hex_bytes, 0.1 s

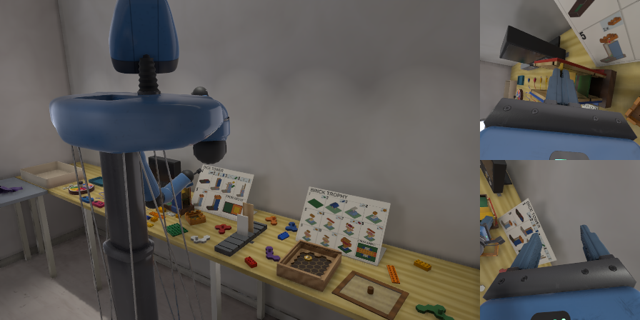R -175 245 1855, 12 59 80, 59 -69 43, 70. L -342 672 1937, -19 46 87, 40 84 -36, 3. Base. Camera 881, 0 26 96, 100 1 0

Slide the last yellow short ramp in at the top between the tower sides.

8008008008008008004257DD808841800800800FEF800800800
